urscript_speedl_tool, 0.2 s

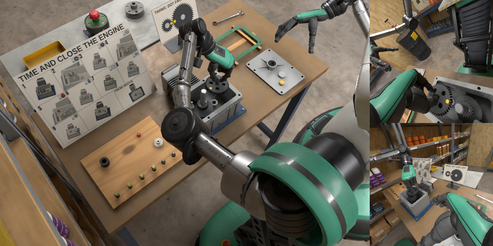R 375 798 772, -31 71 -64, -90 0 44, 96, tips 15 -12 123, 21 106 124, 4 106 125, -13 107 122, -28 104 102. L 119 858 671, -5 100 -1, -100 -5 6, 2, tips 16 -35 124, 16 -58 126, 7 -45 63, -10 -43 56, -22 -42 51. Base. Camera 1926, 0 87 50, 100 0 0

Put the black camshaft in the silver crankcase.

speedl(in_tool([0.000, 0.000, 0.000, 0.00, 0.00, 0.00]), a=5) # right
rq_move(0) # right
set_thumb([0.000, 0.000, 0.000]) # right
set_index([0.000, 0.000, 0.000]) # right
set_middle([0.000, 0.000, 0.000]) # right
set_ring([0.000, 0.000, 0.000]) # right
set_little([0.000, 0.000, 0.000]) # right
speedl(in_tool([0.002, 0.003, 0.014, 0.00, 0.00, 0.00]), a=5) # left
rq_move(253) # left
set_thumb([0.000, 0.000, 0.000]) # left
set_index([0.000, 0.000, 0.000]) # left
set_middle([0.000, 0.000, 0.000]) # left
set_ring([0.000, 0.000, 0.000]) # left
set_little([0.000, 0.000, 0.000]) # left
set_base([0.000, 0.000, 0.00])
